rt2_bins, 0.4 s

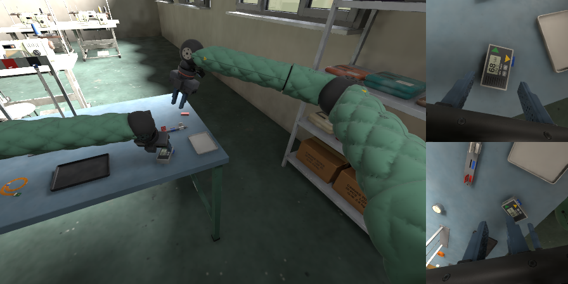R 885 -63 216, 5 35 -94, -68 -67 -29, 29. L 774 35 83, 49 -16 -86, -32 -95 0, 69. Camera 149 -22 578, 76 -20 -62, -25 -97 0

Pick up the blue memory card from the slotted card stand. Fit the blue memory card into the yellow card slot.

0 128 128 128 128 128 128 188 122 129 146 128 128 128 96
